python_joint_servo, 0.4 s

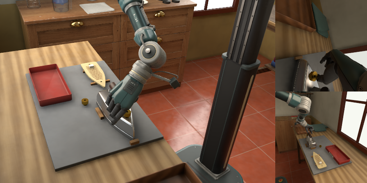R joints 67 13 -117 81 18 -58 71, 552 26 93, 18 -33 -93, 87 49 0, 25, tips 10 18 124, 15 73 125, 6 44 74, -10 40 66, -21 39 60. Torso joints 901. Base. Camera 946 623 669, -51 -66 -55, -81 59 5
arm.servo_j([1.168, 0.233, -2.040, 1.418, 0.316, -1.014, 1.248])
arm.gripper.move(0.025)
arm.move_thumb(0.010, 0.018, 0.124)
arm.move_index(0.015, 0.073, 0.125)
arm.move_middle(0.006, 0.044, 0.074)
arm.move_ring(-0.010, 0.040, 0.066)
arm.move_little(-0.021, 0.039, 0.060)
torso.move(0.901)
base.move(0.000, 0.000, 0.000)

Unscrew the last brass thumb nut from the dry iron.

arm.servo_j([1.165, 0.200, -2.055, 1.464, 0.307, -1.078, 1.296])
arm.gripper.move(0.018)
arm.move_thumb(0.019, 0.024, 0.124)
arm.move_middle(0.006, 0.044, 0.075)
base.move(0.000, 0.000, 0.001)
